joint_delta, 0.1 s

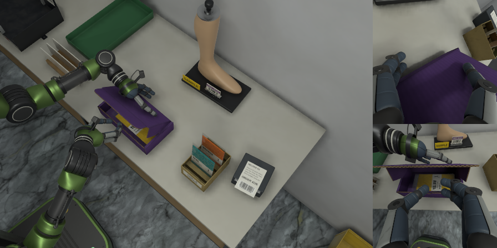R joints -16 -8 128 39 -69 77, 538 -31 185, 80 16 -58, 20 -98 1, 22, tips 0 -20 145, 12 19 147, -12 19 146. L joints -4 35 52 74 -86 52, 723 -5 89, 38 -59 -71, -46 -79 41, 115, tips 0 67 145, 12 -65 147, -12 -65 147. Torso joints 632. Base. Camera 379 -602 1267, 29 33 -90, 74 -67 0

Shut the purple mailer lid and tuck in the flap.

R443557527447425610499t500500500i500500500m500500500 L500500500499500499499t500500500i500500500m500500500 B500500500
